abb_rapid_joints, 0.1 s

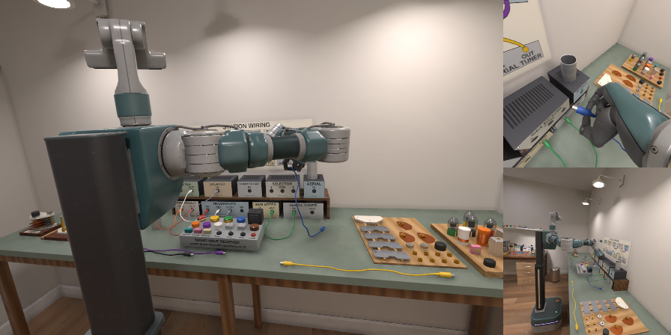R joints 86 65 -85 101 51 -82 120, 611 -351 270, 37 22 -90, 31 -95 -11, 2, tips 17 34 106, 19 57 107, 6 45 63, -10 43 56, -22 42 51. Torso joints 772. Base. Camera -463 -386 529, 96 20 -21, 19 -98 -6
MoveAbsJ [86.0,65.5,-84.8,101.4,51.3,-82.1,119.6], vmax, fine, tool0;
g_MoveTo 2.3;
Set_thumb [16.8,33.9,106.2];
Set_index [18.5,57.5,107.4];
Set_middle [6.2,44.8,62.5];
Set_ring [-10.2,42.9,55.7];
Set_little [-21.8,42.3,50.7];
Set_torso [771.7];
Set_base [0.0,0.0,0.0];

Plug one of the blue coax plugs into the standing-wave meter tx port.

MoveAbsJ [83.5,59.2,-87.3,101.6,47.8,-86.5,131.0], vmax, fine, tool0;
g_MoveTo 0.0;
Set_thumb [18.1,44.8,101.0];
Set_index [20.5,45.6,100.5];
Set_middle [6.1,44.8,62.6];
Set_ring [-10.3,42.9,55.6];
Set_little [-21.3,42.3,50.8];
Set_torso [769.2];
Set_base [0.0,-0.2,0.0];
